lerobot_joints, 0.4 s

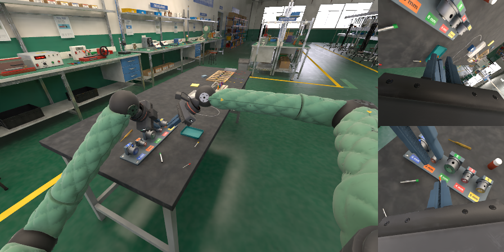R joints 87 64 -86 117 -77 45 -43, 739 -197 114, 29 68 -67, 95 -11 30, 2. L joints 51 10 -42 115 42 -95 135, 733 -137 139, 45 -52 -72, 76 -19 62, 20. Torso joints 512. Camera 144 -39 493, 78 -33 -53, -39 -92 0
{"right_j1.pos": 86.5, "right_j2.pos": 64.0, "right_j3.pos": -85.9, "right_j4.pos": 117.1, "right_j5.pos": -77.0, "right_j6.pos": 45.5, "right_j7.pos": -43.4, "right_grip.pos": 2, "left_j1.pos": 51.3, "left_j2.pos": 10.2, "left_j3.pos": -41.9, "left_j4.pos": 115.3, "left_j5.pos": 42.5, "left_j6.pos": -94.8, "left_j7.pos": 134.7, "left_grip.pos": 18, "t1.pos": 512.1}

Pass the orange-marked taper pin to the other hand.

{"right_j1.pos": 86.5, "right_j2.pos": 63.9, "right_j3.pos": -85.6, "right_j4.pos": 118.2, "right_j5.pos": -79.5, "right_j6.pos": 42.7, "right_j7.pos": -40.5, "right_grip.pos": 0, "left_j1.pos": 51.5, "left_j2.pos": 10.3, "left_j3.pos": -42.2, "left_j4.pos": 115.1, "left_j5.pos": 42.5, "left_j6.pos": -94.6, "left_j7.pos": 133.9, "left_grip.pos": 18, "t1.pos": 512.1}
